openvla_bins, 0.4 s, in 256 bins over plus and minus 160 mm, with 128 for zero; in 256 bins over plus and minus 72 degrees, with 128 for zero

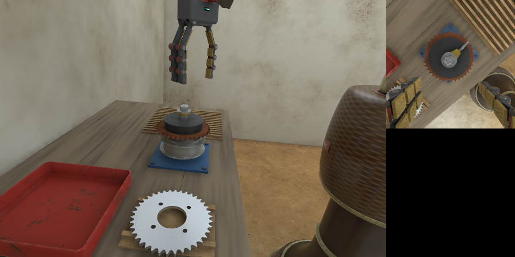R 5 -138 565, -5 91 41, 71 -25 65, 97. Camera 356, 6 -91 -40

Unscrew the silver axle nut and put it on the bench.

128 131 129 128 128 128 188
